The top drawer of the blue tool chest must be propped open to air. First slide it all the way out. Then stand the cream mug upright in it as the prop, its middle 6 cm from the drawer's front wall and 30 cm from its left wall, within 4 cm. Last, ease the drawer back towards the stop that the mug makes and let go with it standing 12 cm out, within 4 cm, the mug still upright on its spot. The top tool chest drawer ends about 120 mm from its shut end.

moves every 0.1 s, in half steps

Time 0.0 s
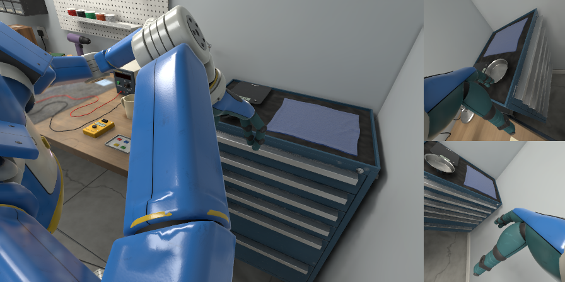C534 R507564345500600500589500546096t515488623i521606624m504606625e489545255 L479586458500600500411500454096t515512623i521394624m504394625e389576476

R498498499t500501500i500499500m500499500 L498498499
R501502503503504502500t500512501i500488501m500488500
R506510509509510508500t500511501i500486501
R512522518517516518500t500514501i500487500m500488500
R521534526524524525500t500513500i500488500m500488500
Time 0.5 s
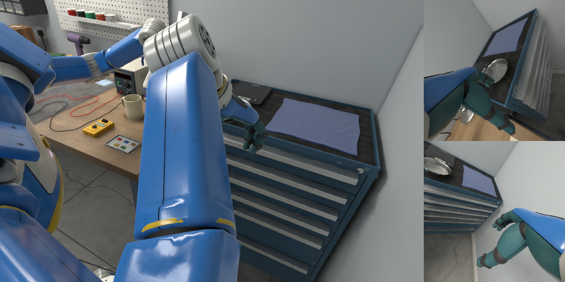C534 R509567348492599508592504539074t515502625i521590625m504593625e490547255 L479586458500600500411500454096t515512623i521394624m504394625e389576476

R527542532531530530500t500512500i500488500m500488500
R531548537533536534500t500512500i500488500m500488500
R530552542536538536500t500510500i500495500m500489500
R531554544538540537500t500503500i500495500m500495500
R531556544538538537500t500502500m500496500
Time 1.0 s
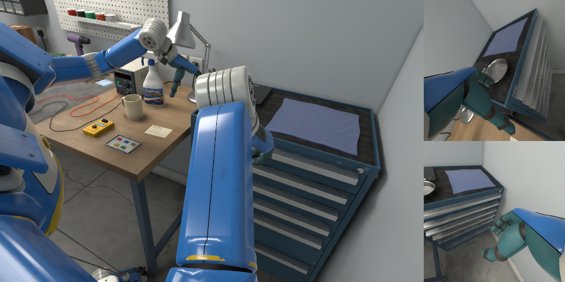C534 R516579359471586542596525514046t515516625i521576625m504577625e491559257 L479586457500600500411500454096t515512623i521394624m504394625e389576476

R530556542536538536500t500502500
R529556543538538537500t501515498i500491499m500494499
R528554545538540537500t500506499i500496499m500497499
R528556548538540537500t500498500i500502500m500501500
R528556548536538536500
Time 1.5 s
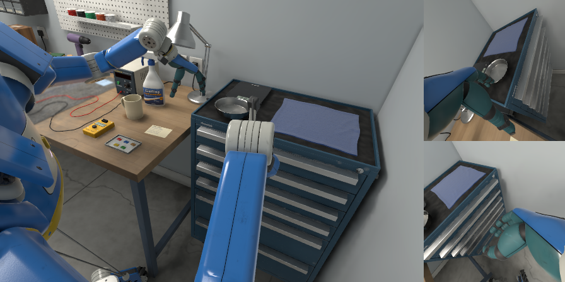C534 R524593371468557576584554496037t515521624i521573625m504574625e490575260 L479586457500600500411500454096t515512623i521394624m504394625e389576476

R528558548536538536500
R527558549536538536500
R526558551537540539500
R525556553537540539500e476584544
R527556554536540536500e471584551
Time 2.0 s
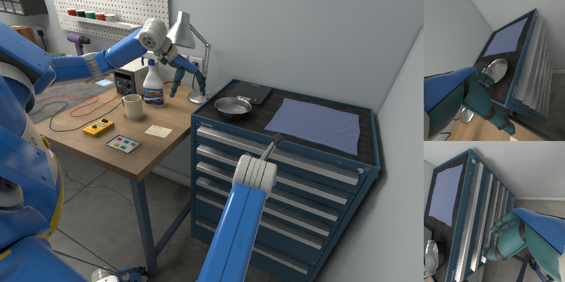C534 R532606385483521596560580493042t515519624i521575625m504575625e486594268 L479586457500600500411500454096t515512623i521394624m504394625e389576476

R526558555536538536500
R524556557536538536500
R524556557535540538500
R525556560538540537500
R525556560538540537500
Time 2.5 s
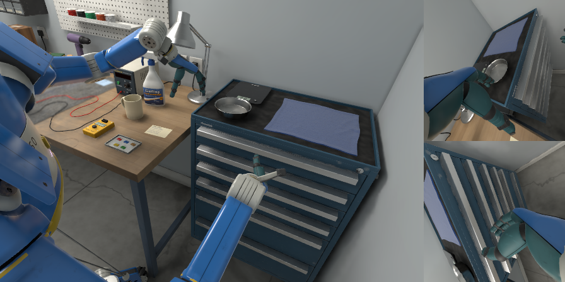C534 R540620400515489598531595506042t515519624i521575625m504575625e477613283 L479586457500600500411500454096t515512623i521394624m504394625e389576476

R524550557534538535500
R522544553531534533500
R519536544526526527500
R512526532518520519500
R508512517509512511500
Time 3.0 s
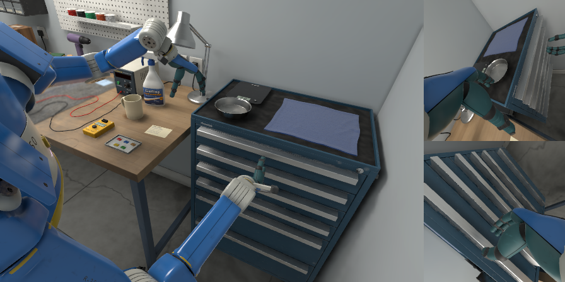C534 R546629411541474588512597523042t515519624i521575625m504575625e468622300 L479586458500600500411500454096t515512623i521394624m504394625e389576476

R503504507504506505500
hold
hold
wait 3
R498494496
R498492496
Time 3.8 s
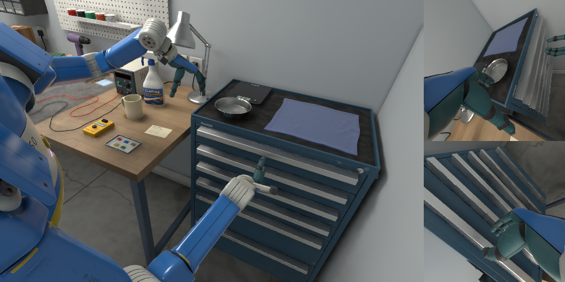C534 R546629411543474587511597523042t515519624i521575625m504575625e467623302 L479586458500600500411500454096t515512623i521394624m504394625e389576476

hold
hold
hold
R505498511
R512496525
R519496539
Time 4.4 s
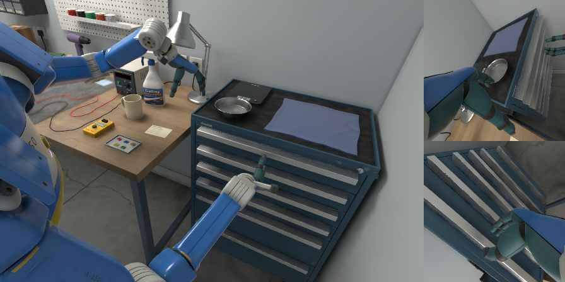C534 R547629413542474587511597523042t515519624i521575625m504575625e469622305 L479586458500600500411500454096t515512623i521394624m504394625e389576476

R522496546
R521496548
R519496544
R516496534
R511496527
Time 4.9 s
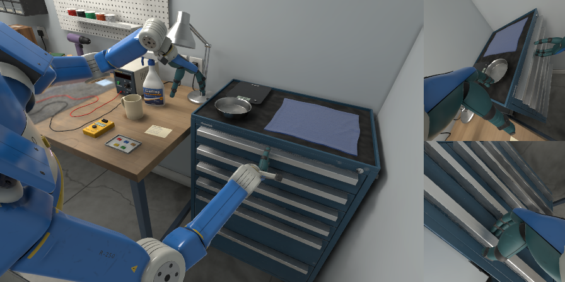C534 R553629424542474587512597523042t515519624i521575625m504575625e474617315 L479586458500600500411500454096t515512623i521394624m504394625e389576476

R508496513
R502496504
R499498497
hold
hold
R499496497t500505500i500495500m500495500
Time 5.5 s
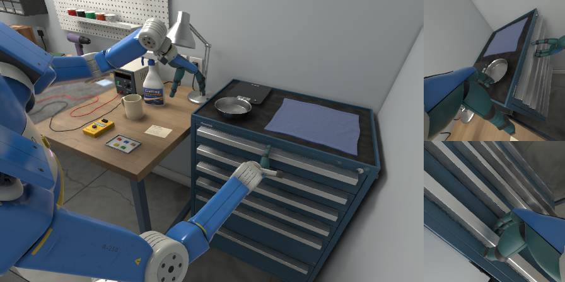C534 R554629426542474587511597523042t515519624i521575625m504575625e475615317 L479586458500600500411500454096t515512623i521394624m504394625e389576476

R499494497
Rt500505500i500495500m500495500
R498492499t500504500i500495500m500495500
Rt500504500i500496500m500495500
Rt500504500i500495500m500495500
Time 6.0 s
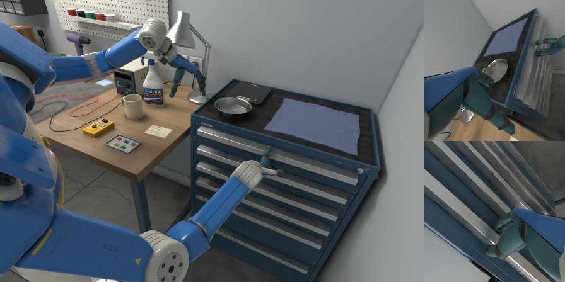C534 R554628426543474587511597523026t516526624i521567625m504567625e475615317 L479586458500600500411500454096t515512623i521394624m504394625e389576476

Rt500504500i500495500m500495500
Rt500504500i500495500m500495500
Rt500504500i500495500m500495500
Rt499504500i500495500m500495500
Rt499504500i500495500m500495500
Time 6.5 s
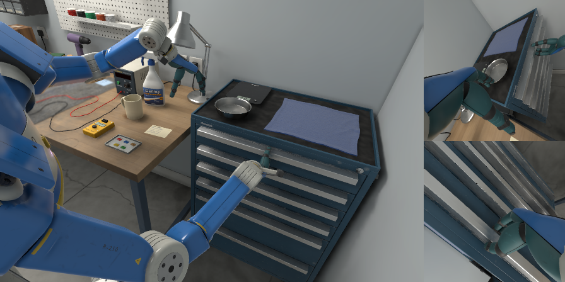C534 R554628426543474587511597523014t515531624i521560625m504560625e475615317 L479586458500600500411500454096t515512623i521394624m504394625e389576476

R499498494t500504500i500495500m500495500
R494498487t501500500i500499500m500495500
R489496476t500499500m500495500
R484496466t500508498i500493498m500498499
R479496455t501522493i499481493m500494496
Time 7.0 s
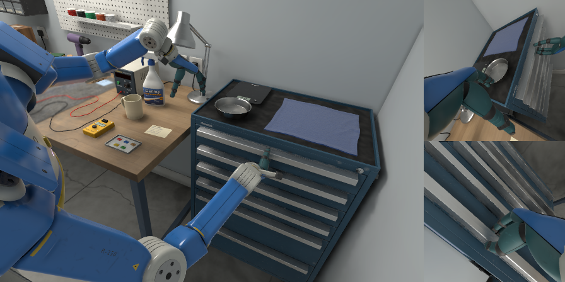C534 R552628424542474587511597523012t515533624i522562627m504557627e474617315 L479587458500600500411499454096t515512623i521394624m504394625e389576476

R471496435t503533486i498472488m501487492
R459498413t504536482i497469486m501485492 L491492492
R451498393m501487493 L479494498499502497500
R450498387i498472487m500490494 L465500513497502498500
R450498387m500490495 L445510536492504497500
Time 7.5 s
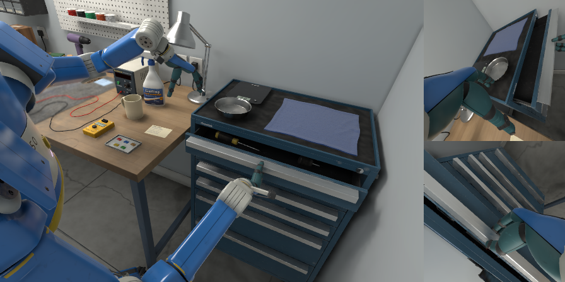C534 R543628404543473586511596524006t515536624i522560626m505554624e465624298 L475587460501600498411500455096t515512623i521394624m504394625e384576477

R449498389 L426516549491504496500
R449498389e447510400 L414520558489506495500
R447498385e445502399 L407520561489506495500
R447498385e445492399 L405520559489506495500
R448500384e444482396 L405520559489506495500e393518470
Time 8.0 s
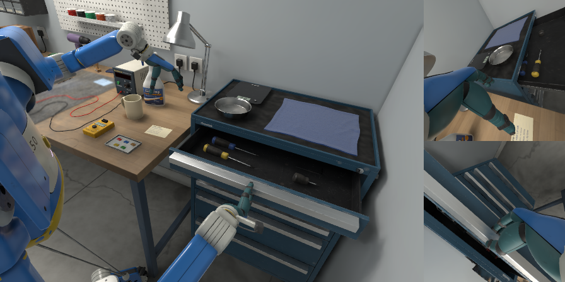C534 R531628379543473586512596524006t515536624i522560626m505554625e452626274 L454593475505599488409500459096t515512623i521394624m504394625e356578476

R448500384e444474396 L404522561489506495500e406528464
R448500386e442466396 L405522564488506497500
R449500389e444456400 L406522562488506497500
R452500391e444446403 L409522562488506497500
R455498401e451444415 L407522561489508495500
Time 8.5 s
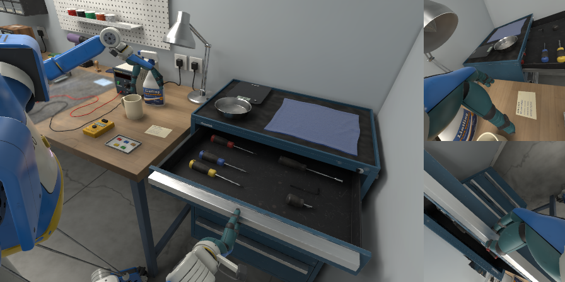C534 R519628354543473586512596524006t515536624i522560626m505554625e438618250 L432599491508597477406499465096t515512623i521394624m504394625e336585466

R463498415e458444429 L407522561489508495500
R469500434t505535482m500491496e469452446 L412520557489506495500
R478500450e476462460 L424518550491504496500
R483500460e481472471 L440514539492504497500
R486498464e484476477 L458508527496504499500
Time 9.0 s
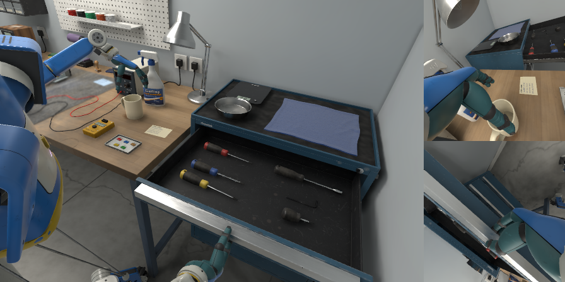C534 R513628342543473586512596524006t515536624i522560626m505554625e430607238 L413604504511594468405501469096t515512623i521394624m504394625e330589461

L477502513
hold
Rt504534483m500489494
L497494493500500500500
hold
hold
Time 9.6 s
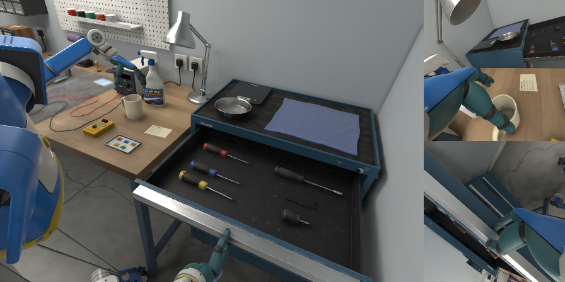C534 R512628341542473587512596524006t515536624i522560626m505554625e429606236 L411605506510594467405500470096t515512623i521394624m504394625e329589461

R496500488 L499508497
R498500489 L501526498
R498500492 L501544498
L499552497
R498500492 L499556497
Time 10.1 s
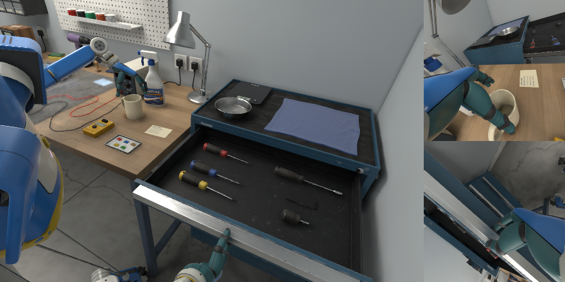C534 R512628341542473586512596524006t515536624i522560626m505554625e429606236 L412615506511594467405500470096t515512623i521394624m504394625e330592459

L499554497
L501546496
L498534496
L498516496
hold
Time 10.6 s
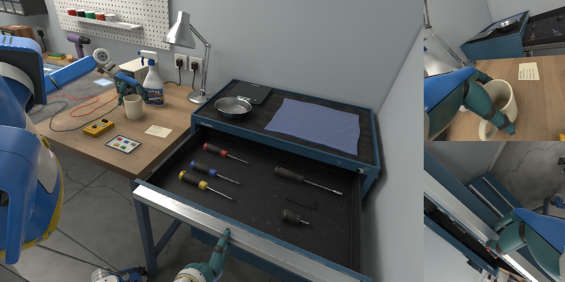C534 R512628341542473586512596524006t515536624i522560626m505554625e429606236 L412624506510594467405500470096t515512623i521394624m504394625e331597457

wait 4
L499492494
L497490493
hold
hold
hold
Lt500491501i500509501m500509500
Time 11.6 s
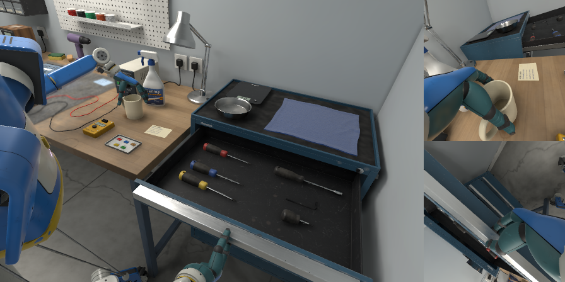C534 R512628341542473586512596524006t515536624i522559626m505553625e429606237 L412623506510594467405500470096t515512623i521394624m504394625e330597457

Lt500489501i500512501m500512500
Lt500486501i500513500m500512500
Lt500488500i500511500m500512500
Li500505500m500507500
Lt500493501i500504501m500501500
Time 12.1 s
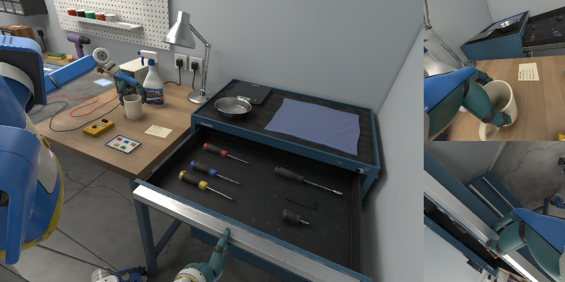C534 R512628341542473586512596524006t515536624i522559626m505553624e429606237 L412624506510594467405500470074t515498624i521409625m504409625e330597457

Rt505534482m500491495 Lt501478500i499513501m500505500
Lt502463496i499523499m500510499
L501488496t502461495i499525498m500512499
L501474496t502461493i499527497m500514498
L501450496
L500424493
L506406484t503461494m501513499
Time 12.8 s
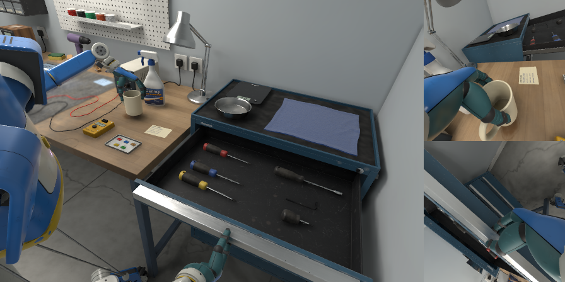C534 R512628341542473586512596524005t515536624i522559626m504553624e429606236 L412616506510594467405500470071t515496624i521411626m503410625e330594458

L519394472
L535402451500502500500
L551424431
L564450415500504500500
L572474406
